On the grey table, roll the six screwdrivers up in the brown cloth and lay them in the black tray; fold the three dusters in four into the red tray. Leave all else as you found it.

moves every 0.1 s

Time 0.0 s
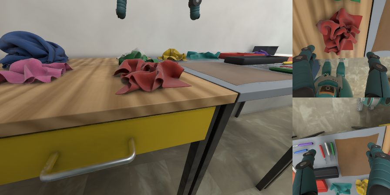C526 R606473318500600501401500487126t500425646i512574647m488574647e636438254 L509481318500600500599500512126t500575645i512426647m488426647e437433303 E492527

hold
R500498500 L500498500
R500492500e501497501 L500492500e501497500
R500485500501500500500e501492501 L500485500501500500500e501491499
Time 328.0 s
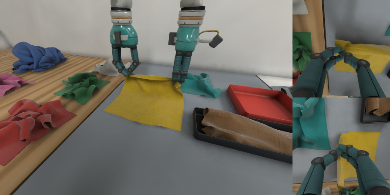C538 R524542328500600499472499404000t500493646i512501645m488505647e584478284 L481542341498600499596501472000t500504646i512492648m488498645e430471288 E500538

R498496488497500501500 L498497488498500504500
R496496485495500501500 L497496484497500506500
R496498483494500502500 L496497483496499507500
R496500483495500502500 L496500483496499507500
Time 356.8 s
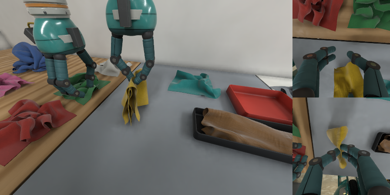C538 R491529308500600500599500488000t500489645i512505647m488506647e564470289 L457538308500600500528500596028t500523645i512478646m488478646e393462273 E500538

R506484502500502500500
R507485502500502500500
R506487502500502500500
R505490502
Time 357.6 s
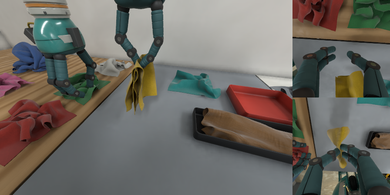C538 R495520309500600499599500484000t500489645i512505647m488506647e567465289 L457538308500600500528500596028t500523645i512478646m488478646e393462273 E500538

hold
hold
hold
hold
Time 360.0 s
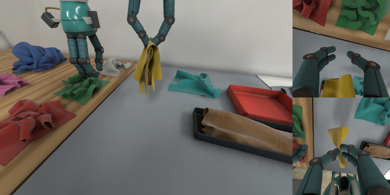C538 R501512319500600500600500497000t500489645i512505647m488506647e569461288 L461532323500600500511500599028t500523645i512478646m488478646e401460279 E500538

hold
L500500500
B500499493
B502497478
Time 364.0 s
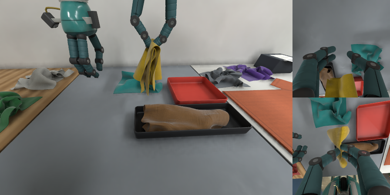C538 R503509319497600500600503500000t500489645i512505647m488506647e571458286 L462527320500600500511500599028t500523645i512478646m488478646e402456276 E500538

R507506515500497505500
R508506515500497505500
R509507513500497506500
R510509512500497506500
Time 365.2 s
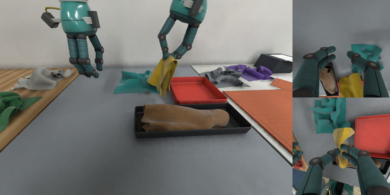C538 R517520331470596498595530506000t500489645i512505647m488506647e588470281 L462527320500600500511500599028t500523645i512478646m488478646e402456276 E500538

R515508500500500503500
R517506501500500502500
R517506501500500502500
R517506501500500502500
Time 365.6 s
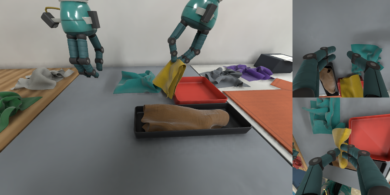C538 R523523331467595498594533506000t500489645i512505647m488506647e594472278 L462527320500600500511500599028t500523645i512478646m488478646e402456276 E500538

R517507501
R517507501
R516508501
R515508501
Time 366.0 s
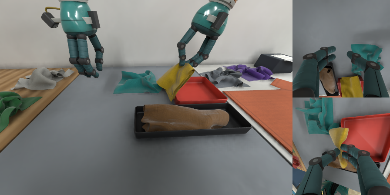C538 R531527332466594498594534506000t500489645i512505647m488506647e599474275 L462527320500600500511500599028t500523645i512478646m488478646e402456276 E500538

R513506501
R511505500
R508504500
R505503500
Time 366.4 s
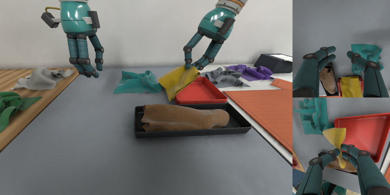C538 R536529332466594498594534506000t500489645i512505647m488506647e601475273 L462527320500600500511500599028t500523645i512478646m488478646e402456276 E500538

R503501500
hold
hold
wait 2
R501502500
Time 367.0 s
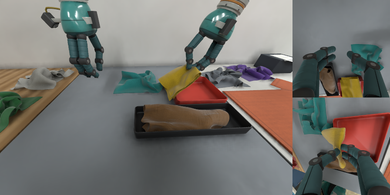C538 R537529332466594498594534506000t500489645i512505647m488506647e602475273 L462527320500600500511500599028t500523645i512478646m488478646e402456276 E500538

R503505500
R506508501
R508509501
R509510501
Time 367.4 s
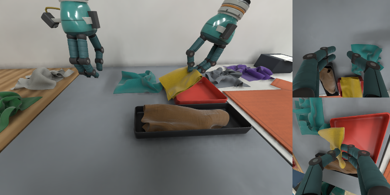C538 R539532332466594498594534506000t500489645i512505647m488506647e602476272 L462527320500600500511500599028t500523645i512478646m488478646e402456276 E500538

R508510501
R508510501
R509510500
R509510500
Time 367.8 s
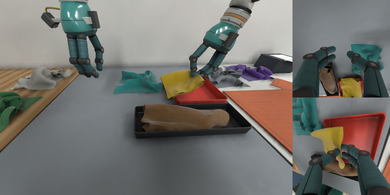C538 R543537333466594498594534506000t500489645i512505647m488506647e604478271 L462527320500600500511500599028t500523645i512478646m488478646e402456276 E500538

R509510501500500499500
R508509501500500498500
R508509500500500498500
R509509500500500498500
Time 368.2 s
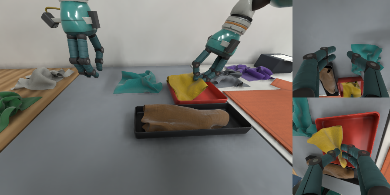C538 R546541333468595498595532506000t500489645i512505647m488506647e604479270 L462527320500600500511500599028t500523645i512478646m488478646e402456276 E500538

R509509500500500498500
R509509501500500498500
R509509501501500497500
R509509500501500495500
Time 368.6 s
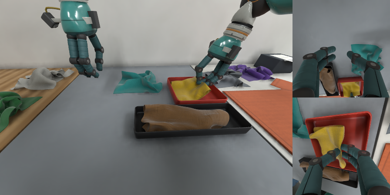C538 R550544333471596498595529506000t500489645i512505647m488506647e605480270 L462527320500600500511500599028t500523645i512478646m488478646e402456276 E500538

R509508500500500493500
R507506501500500493500
R505505501500500495500
R504504500500500496500
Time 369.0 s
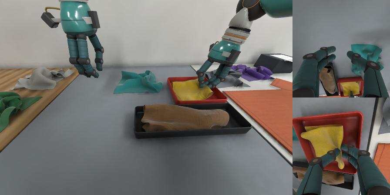C538 R554548333480598498598520506000t500489645i512505647m488506647e604480271 L462527320500600500511500599028t500523645i512478646m488478646e402456276 E500538

R503503500
R501502500501500499500
hold
hold
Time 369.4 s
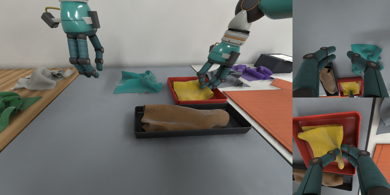C538 R555549333483598499598517506000t500489645i512505647m488506647e604480271 L462527320500600500511500599028t500523645i512478646m488478646e402456276 E500538

hold
Rt500508496i500496497m500495497
Rt500493499i500511499m500510499
Rt500483500i500518500m500520500
Rt500480501i500521500m500521500
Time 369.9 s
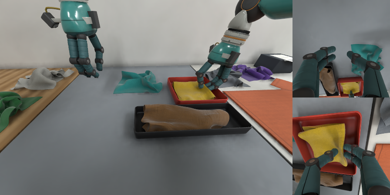C538 R555549333482598499598518506021t500479645i512517646m488517646e604480271 L462527320500600500511500599028t500523645i512478646m488478646e402456276 E500538

Rt500487501m500516501
Ri500508500m500511500
Rm500504500
hold
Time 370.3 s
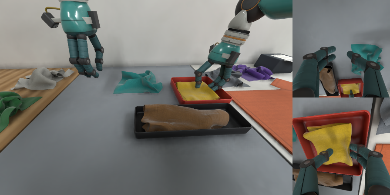C538 R555549333483598499598517506041t500471646i512528646m488529647e604480271 L462527320500600500511500599028t500523645i512478646m488478646e402456276 E500538

R500500500500500499500
R500500500500500498500m500499500
R499499500500500497500
R499498500500500496500
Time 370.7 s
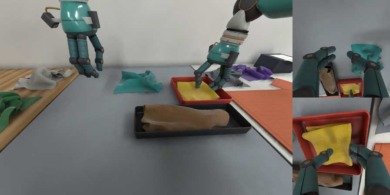C538 R555549333486599499599514506040t500471646i512528646m488529647e603479271 L462527320500600500511500599028t500523645i512478646m488478646e402456276 E500538

R500496500500500495500m500499500
R501496500500500495500
R500497500500500495500
R500497500500500495500
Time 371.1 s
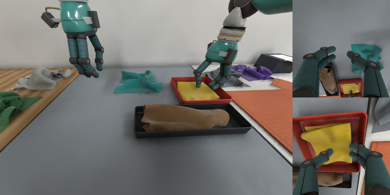C538 R555547333493600499600507506040t500471646i512528646m488528647e601478273 L462527320500600500511500599028t500523645i512478646m488478646e402456276 E500538

R501496500500500496500
R501496500500500496500
R501496500500500496500
R501496500500500497500
